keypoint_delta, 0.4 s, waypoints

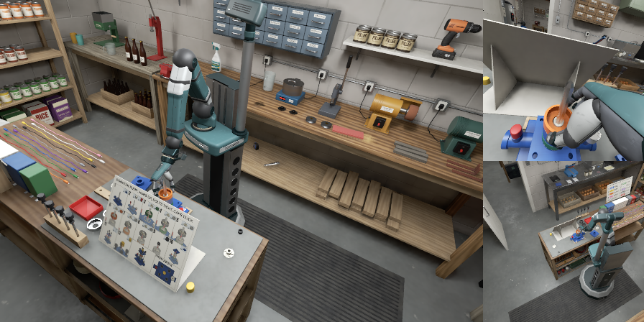R -268 861 833, 29 88 -37, -78 -1 -62, 34, tips 15 13 124, 16 80 126, 6 45 63. Base. Camera 1008, 6 61 79, 100 -9 0

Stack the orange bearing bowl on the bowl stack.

R500501500504500504497500498t500498500i500502500
